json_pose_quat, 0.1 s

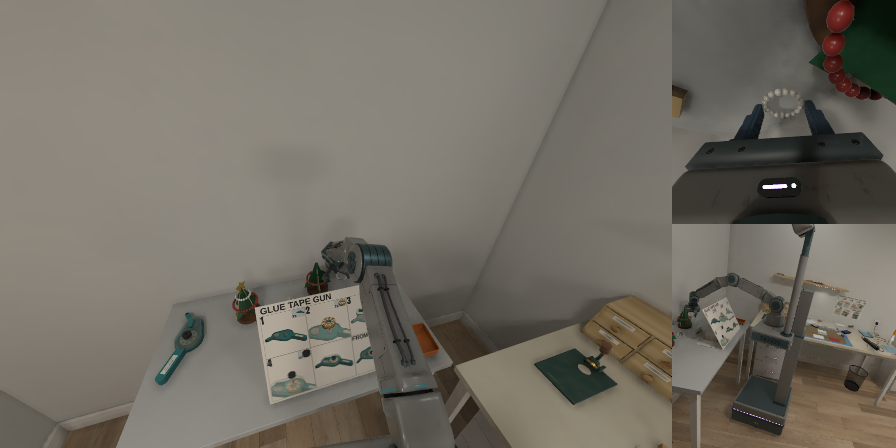R 797 18 46, 36 -26 -90, 58 81 0, 59. Base. Camera 13 140 823, 84 -10 -53, -11 -99 0
{"arm": {"position": [0.797, 0.018, 0.046], "rotation": [0.215, 0.299, 0.927, -0.068], "gripper": 0.059}, "base": [0.000, 0.000, 0.000]}

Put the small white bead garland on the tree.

{"arm": {"position": [0.783, 0.028, 0.095], "rotation": [0.211, 0.299, 0.928, -0.069], "gripper": 0.049}}
